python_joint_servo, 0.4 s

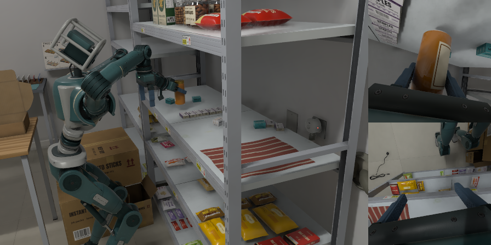R joints 20 118 16 125 -46 101 -141, 255 -329 213, 0 0 -100, 0 100 0, 110. L joints 115 14 -115 99 51 -78 107, 593 53 120, 84 18 -51, -21 98 -1, 62. Torso joints 326. Base. Camera -186 -1643 601, 40 85 -34, 90 -44 -6
right.servo_j([0.340, 2.059, 0.276, 2.184, -0.809, 1.766, -2.467])
right.gripper.move(0.110)
left.servo_j([2.009, 0.242, -2.005, 1.730, 0.892, -1.361, 1.870])
left.gripper.move(0.062)
torso.move(0.326)
base.move(0.000, 0.000, 0.000)

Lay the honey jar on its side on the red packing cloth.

right.servo_j([0.344, 2.057, 0.274, 2.186, -0.810, 1.767, -2.466])
left.servo_j([2.035, 0.248, -1.983, 1.726, 0.919, -1.370, 1.843])
left.gripper.move(0.052)
